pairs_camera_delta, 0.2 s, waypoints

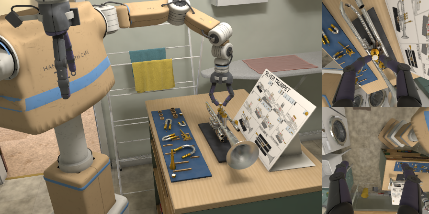R -187 -61 634, 6 89 45, -17 -43 89, 126, tips 0 -74 146, 0 74 147. L 261 -18 1357, 6 89 45, 95 8 -29, 16, tips 0 17 146, 0 -15 147. Base. Camera 784, -6 -89 -44

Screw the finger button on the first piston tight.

R: position x=+0 y=-1 z=+1 rotation rx=-0.1 ry=+0.0 rz=+0.0 | L: position x=+0 y=+0 z=+2 rotation rx=+1.5 ry=+24.6 rz=+12.2 grip=-2 thumb thumb_x=+0 thumb_y=-2 thumb_z=+0 index index_x=+0 index_y=+1 index_z=+0 | base forward=+0 left=+0 turn_left=+0.0
